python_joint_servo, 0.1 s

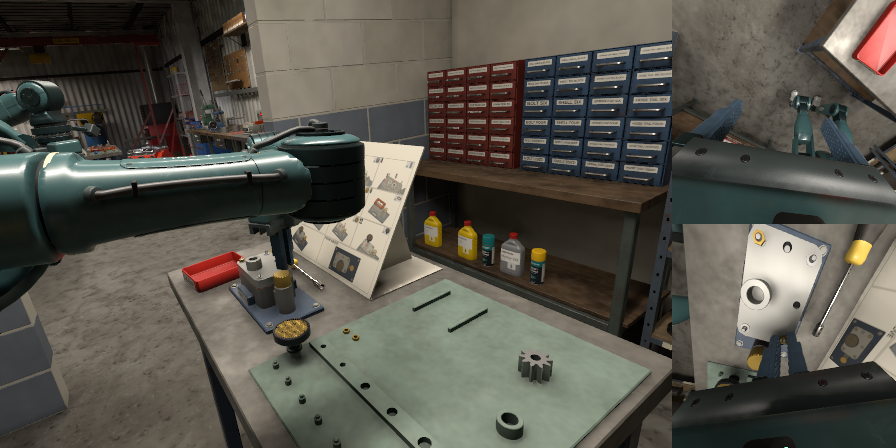R joints 84 34 -88 94 -95 89 142, 485 -138 81, 0 0 -100, 99 14 0, 11. L joints 98 77 -77 125 104 -106 50, 337 319 214, 0 0 -100, 0 -100 0, 110. Torso joints 410. Base. Camera 11 -631 376, 75 57 -33, 58 -81 -10
right.servo_j([1.473, 0.597, -1.534, 1.637, -1.650, 1.557, 2.471])
right.gripper.move(0.011)
left.servo_j([1.709, 1.345, -1.348, 2.181, 1.809, -1.844, 0.874])
left.gripper.move(0.110)
torso.move(0.410)
base.move(0.000, 0.000, 0.000)

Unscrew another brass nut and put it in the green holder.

right.servo_j([1.473, 0.597, -1.534, 1.638, -1.650, 1.557, 2.473])
right.gripper.move(0.000)
